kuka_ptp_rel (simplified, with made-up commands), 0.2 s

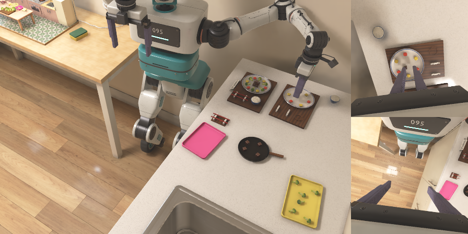R joints 151 3 -114 69 -28 99 -122, 372 4 278, 0 0 -100, 0 100 0, 128. L joints 73 137 -68 106 105 -96 -127, 102 621 52, 0 0 -100, 99 -16 0, 24. Torso joints 289. Base. Camera 1239 559 991, -63 -27 -73, -40 92 0

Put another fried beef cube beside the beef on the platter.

L: PTP_REL {A1 -2.42, A2 -5.00, A3 4.27, A4 0.48, A5 0.91, A6 -0.88, A7 4.36}
